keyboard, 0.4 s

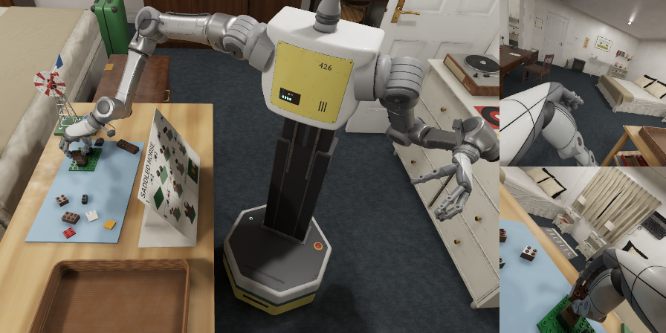R -590 971 961, -26 96 -4, -88 -26 -39, 25, tips 15 29 134, 26 70 135, 7 70 135, -11 44 64. L 524 706 602, -78 59 -20, -20 6 98, 104, tips 9 10 133, 25 -112 135, 6 -113 135, -11 -113 131. Camera 1066, 5 72 69, 100 -7 0

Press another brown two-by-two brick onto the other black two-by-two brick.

R> a3 f12 w69 k1 e18 l13 x15 ring 0 1 -2 L> a1 s1
